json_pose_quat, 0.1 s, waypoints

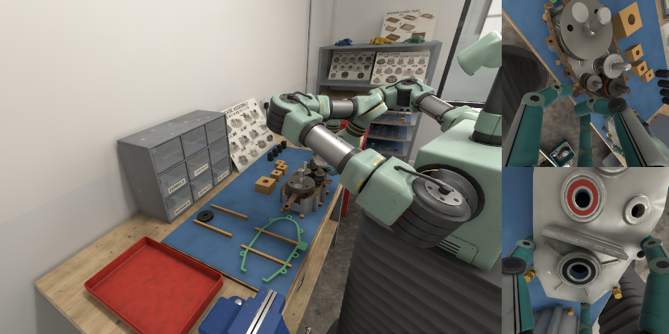R 544 -218 41, 0 -1 -100, -99 -13 0, 142, tips 0 -81 146, 75 45 143, -65 38 148. L 397 -13 148, 36 15 -92, 85 35 39, 30, tips 0 -8 128, 26 -15 147, -26 -15 147. Base. Camera -47 655 567, 72 -51 -47, -60 -80 -6
{"right": {"position": [0.544, -0.218, 0.041], "rotation": [0.001, 0.752, -0.660, 0.003], "gripper": 0.142, "thumb": [0.000, -0.081, 0.146], "index": [0.075, 0.045, 0.143], "middle": [-0.065, 0.038, 0.148]}, "left": {"position": [0.397, -0.013, 0.148], "rotation": [0.109, 0.547, 0.813, 0.168], "gripper": 0.030, "thumb": [0.000, -0.008, 0.128], "index": [0.026, -0.015, 0.147], "middle": [-0.026, -0.015, 0.147]}, "base": [0.000, 0.000, 0.000]}

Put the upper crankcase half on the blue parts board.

{"right": {"position": [0.543, -0.218, 0.036], "rotation": [0.005, 0.754, -0.656, 0.007], "gripper": 0.131, "thumb": [-0.002, -0.063, 0.150], "index": [0.045, 0.029, 0.151], "middle": [-0.032, 0.023, 0.151]}, "left": {"position": [0.397, -0.012, 0.146], "rotation": [0.107, 0.547, 0.813, 0.165], "gripper": 0.029, "thumb": [0.000, -0.007, 0.129], "middle": [-0.025, -0.015, 0.147]}}
